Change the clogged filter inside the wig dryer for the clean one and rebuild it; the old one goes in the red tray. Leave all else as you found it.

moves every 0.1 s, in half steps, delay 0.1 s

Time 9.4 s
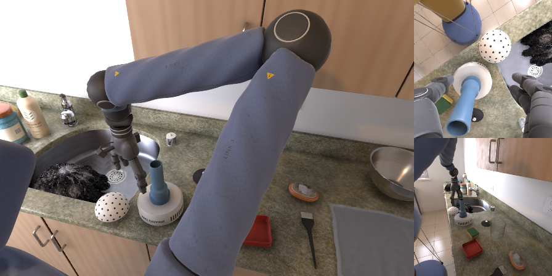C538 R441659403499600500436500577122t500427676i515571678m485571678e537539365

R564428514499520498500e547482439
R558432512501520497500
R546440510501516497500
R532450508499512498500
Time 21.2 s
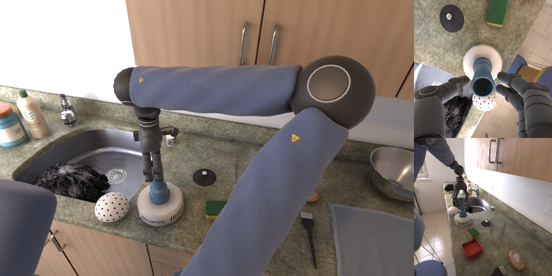C538 R459656407500600500502500400057t500460676i515539678m485539678e547550339

R496498497499592498500
R497498499499594498500e511516512
R497498499500594500500
R497498499502594499500e513516511
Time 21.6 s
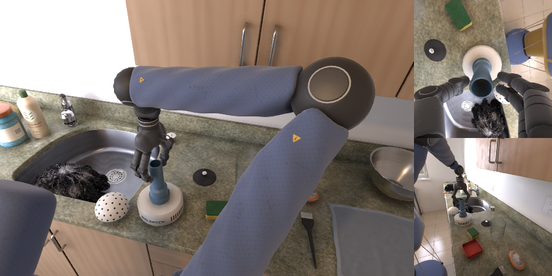C538 R459656406500600500437500422057t500460676i515539678m485539678e547551340

R497498499499596498500
R496498497499586498500e509514513
R496498497500550500500
R496498497500516500500
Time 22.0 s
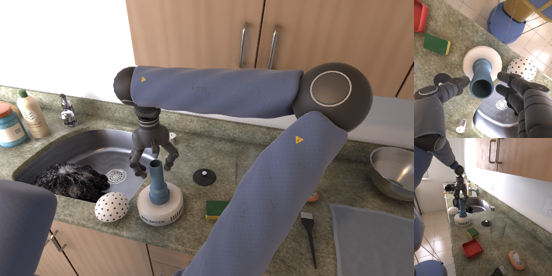C538 R459656407500600500402500481057t500460676i515539678m485539678e549554343

hold
R497498499
Rt500504500i500495500m500495500
R503498501500494500500t500511500i500488500m500488500
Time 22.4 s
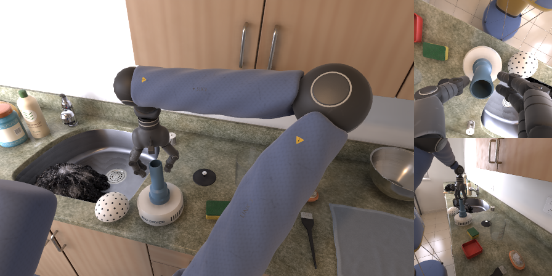C538 R459656406500600500401500488057t500460676i515539678m485539678e549554343

R508498502500492500500t500511500i500488500m500488500
Rt500511500i500488500m500488500
R500498500502498499500t500500501i500501500m500500499
Rt500504498i500495498m500495498
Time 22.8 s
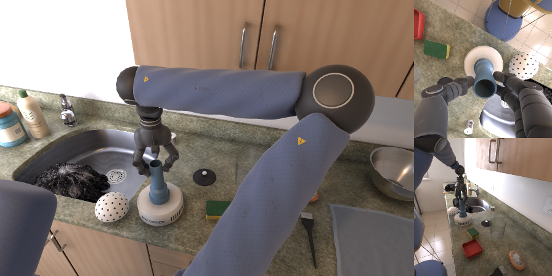C538 R460656407500600500401500484037t500471677i515530679m485530679e550554343

R497498499500494500500t500511496i500490497m500490497
R498498501500476500500t500515494i500487496m500487496
R498496501500454500500t500514495e496492493
R497496499500430500500t500515495i500485496m500486496
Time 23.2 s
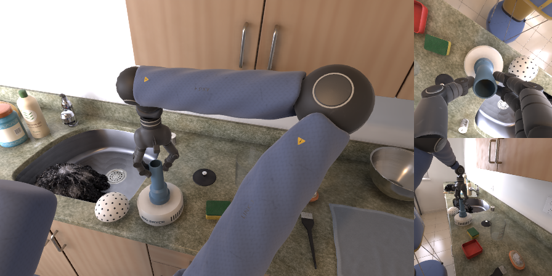C538 R460656407500600500404500472035t500472675i515530678m485529678e550554343

R497496499500412500500e492486489
R497496499500406500500
R497496499502404499500e491486487
R497496499503404501500
